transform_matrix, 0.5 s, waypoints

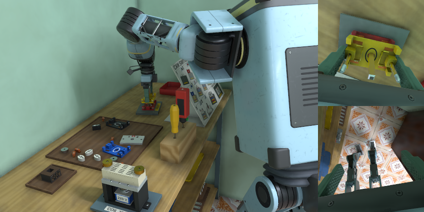R 330 -157 301, 0 0 -100, 0 -100 0, 110. L 561 378 71, 1 0 -100, 95 -32 1, 89. Base. Camera -723 545 572, 91 -15 -39, -18 -98 -4
right matrix: 1.000 0.000 0.004 0.330 0.000 -1.000 0.000 -0.157 0.004 0.000 -1.000 0.301; gripper: 0.110
left matrix: 0.319 0.948 0.011 0.561 0.948 -0.319 0.000 0.378 0.004 0.010 -1.000 0.071; gripper: 0.089
base: 0.000 0.000 0.000

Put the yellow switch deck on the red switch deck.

left matrix: 0.319 0.948 0.012 0.561 0.948 -0.319 0.000 0.378 0.004 0.012 -1.000 0.052; gripper: 0.085
